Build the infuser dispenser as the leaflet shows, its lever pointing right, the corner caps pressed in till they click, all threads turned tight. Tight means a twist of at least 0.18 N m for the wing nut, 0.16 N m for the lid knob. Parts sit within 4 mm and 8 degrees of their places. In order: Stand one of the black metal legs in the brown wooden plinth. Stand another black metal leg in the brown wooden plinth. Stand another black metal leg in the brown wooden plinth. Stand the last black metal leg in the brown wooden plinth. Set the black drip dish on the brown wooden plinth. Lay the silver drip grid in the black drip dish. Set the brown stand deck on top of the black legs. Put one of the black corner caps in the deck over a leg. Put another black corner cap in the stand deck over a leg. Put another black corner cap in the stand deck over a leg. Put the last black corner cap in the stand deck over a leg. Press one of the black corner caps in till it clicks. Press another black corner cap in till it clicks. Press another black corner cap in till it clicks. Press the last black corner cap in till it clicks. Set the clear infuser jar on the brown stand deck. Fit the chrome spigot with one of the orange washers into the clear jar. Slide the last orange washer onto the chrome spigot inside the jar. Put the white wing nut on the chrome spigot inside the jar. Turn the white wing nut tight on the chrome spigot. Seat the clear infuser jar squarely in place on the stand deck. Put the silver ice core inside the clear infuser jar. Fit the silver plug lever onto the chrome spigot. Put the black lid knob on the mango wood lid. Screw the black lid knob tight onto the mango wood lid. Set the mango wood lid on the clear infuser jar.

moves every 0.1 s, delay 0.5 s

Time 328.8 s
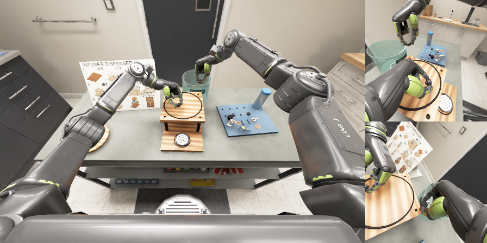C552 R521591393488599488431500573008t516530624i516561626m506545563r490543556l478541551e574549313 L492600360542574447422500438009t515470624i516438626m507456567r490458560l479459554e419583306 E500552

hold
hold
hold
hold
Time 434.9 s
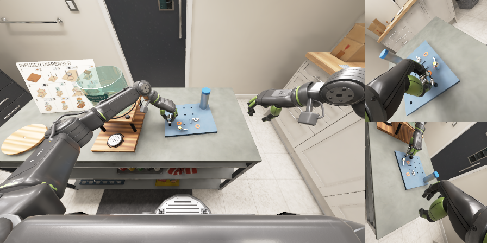C552 R570589329513598512430500571032t515523624i523570625m506571625r490540566l479539560e629547249 L480629362500600501400500497008t516464624i524440625m506441625r490458556l479459551e409580304 E500552

Lt501488496i499506498
Lt501486495i499507498m499507497
Lt501485494i498508497m499508496
Lt501483494i498509497m500509496
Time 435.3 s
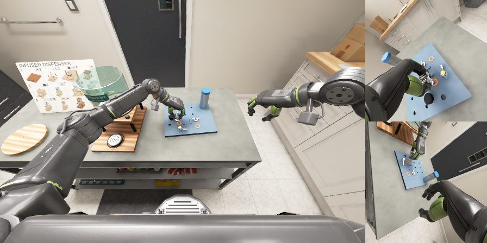C552 R570589329512598512430500571032t515523624i523570625m506571625r490540566l479539559e628547249 L490628363500600501400500492008t515464624i524440625m506441625r490457556l478458551e416580307 E500552

L499500498500498500500
L499502498500495500500t501482493m500510496
L498505498500493499500e495500498
L498506499500492499500t501484494m499510496
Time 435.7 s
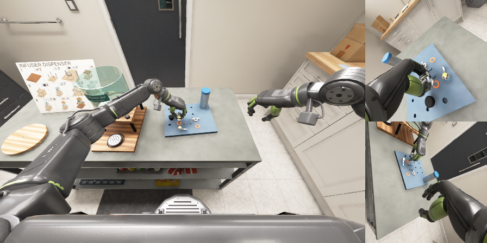C552 R570589329513598512430500571032t515523624i523570625m506571625r490540566l479539559e629547249 L491628364501600501400501491008t515463623i524440625m506441624r490457556l478458551e417580307 E500552

L498506499500494500500
L499507499500496500500t501485495i499508498m500508497
L499506499t501486495i499507498
L499505499t501487496
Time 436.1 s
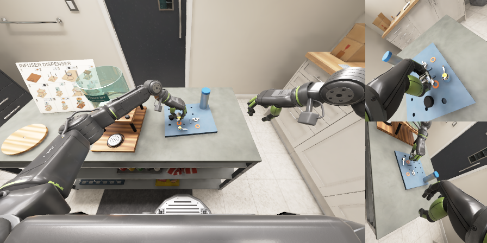C552 R570589329513598512430500571032t515523624i523570625m506571625r490540566l479539559e628548249 L491630363501600501401501484007t515463623i523441625m506441625r490457556l478458551e415581307 E500552

L499503499t501488496i499506498m499507497
Lt501490497i499505498m499506497
L499498499t500491497i499504499m499505498
L499495499t500492497
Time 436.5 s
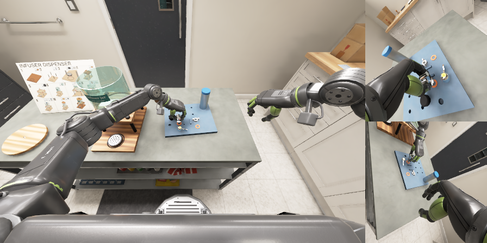C552 R570589329513598512430500571032t515523624i523570625m506571625r490540566l479539560e629548249 L491634363501600501402501478008t515464624i524441625m507441625r490457556l478458551e414582306 E500552

L499490499
L499486499
L499487499
L499489499t501489497i499505498
